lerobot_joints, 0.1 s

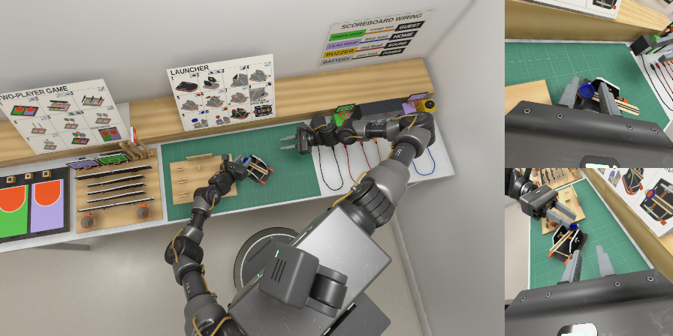R joints 11 73 -56 108 -5 5 -129, 438 -357 132, 57 60 -57, 72 -69 0, 28. L joints 45 -1 -80 60 -22 -7 -121, 516 -197 71, 21 -80 -56, -88 -40 24, 37. Torso joints 903. Base. Camera 177 57 1385, 21 -19 -96, -67 -74 0
{"right_j1.pos": 11.4, "right_j2.pos": 73.5, "right_j3.pos": -55.9, "right_j4.pos": 107.8, "right_j5.pos": -5.1, "right_j6.pos": 4.6, "right_j7.pos": -128.9, "right_grip.pos": 26, "left_j1.pos": 44.9, "left_j2.pos": -1.0, "left_j3.pos": -80.5, "left_j4.pos": 60.2, "left_j5.pos": -22.1, "left_j6.pos": -6.8, "left_j7.pos": -121.4, "left_grip.pos": 34, "t1.pos": 903.1, "forward.pos": 0.0, "left.pos": 0.0, "turn_left.pos": 0.0}

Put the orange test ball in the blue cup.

{"right_j1.pos": 11.4, "right_j2.pos": 73.5, "right_j3.pos": -56.0, "right_j4.pos": 107.9, "right_j5.pos": -5.0, "right_j6.pos": 4.5, "right_j7.pos": -129.0, "right_grip.pos": 26, "left_j1.pos": 42.0, "left_j2.pos": 4.3, "left_j3.pos": -78.5, "left_j4.pos": 74.3, "left_j5.pos": -18.8, "left_j6.pos": -20.3, "left_j7.pos": -119.8, "left_grip.pos": 34, "t1.pos": 903.1, "forward.pos": 0.1, "left.pos": -0.1, "turn_left.pos": 0.0}
